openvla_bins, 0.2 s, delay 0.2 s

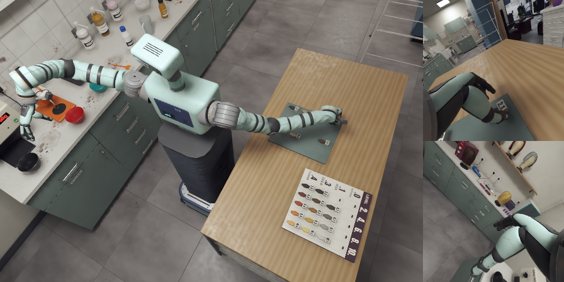R -667 -48 1029, 12 50 86, -48 79 -39, 81, tips 13 -10 103, 18 89 104, 3 90 105. L 704 -114 1453, 43 55 72, -44 82 -37, 29, tips 12 -11 105, 12 -68 106, 5 -36 62. Base. Camera 2213, -12 -50 -86

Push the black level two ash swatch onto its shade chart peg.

128 128 128 128 128 128 255 128 128 128 128 128 128 128 128 128 128 128 128 128 128 128 91 128 128 128 128 128 128 128 128 128 128 128 128
